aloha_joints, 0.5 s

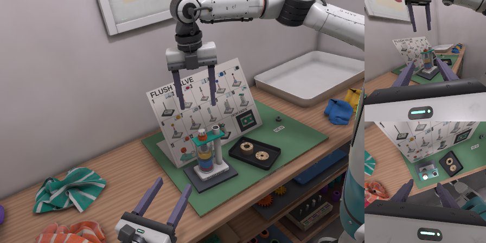R joints 112 4 -96 56 -69 99 110, 533 -20 307, 0 0 -100, -84 -54 0, 80. L joints 55 60 -79 74 -2 68 -115, 503 191 176, 15 -99 0, -99 -15 0, 75. Torso joints 354. Base. Camera 162 523 682, 53 -65 -55, -83 -54 -15
[0.958, 1.039, -1.380, 1.290, -0.035, 1.188, -2.014, 0.58, 1.959, 0.072, -1.677, 0.981, -1.204, 1.719, 1.912, 0.62, 0.354, 0.000, 0.000, 0.000]

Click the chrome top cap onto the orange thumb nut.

done
